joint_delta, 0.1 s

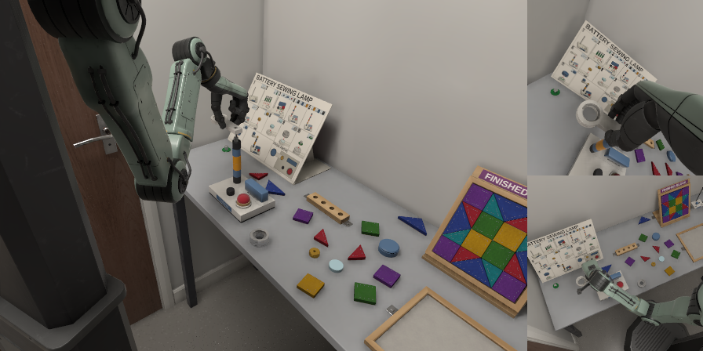R joints -21 13 121 -26 -105 32, 575 107 237, 0 0 -100, 91 -42 0, 22, tips 19 34 149, 31 74 150, 8 75 149, -14 52 68. Torso joints 785. Base. Camera -281 -465 704, 74 39 -54, 47 -88 2

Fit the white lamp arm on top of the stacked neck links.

R499493496498509514485t503528491i498485495m499487495r500499501 B500500500
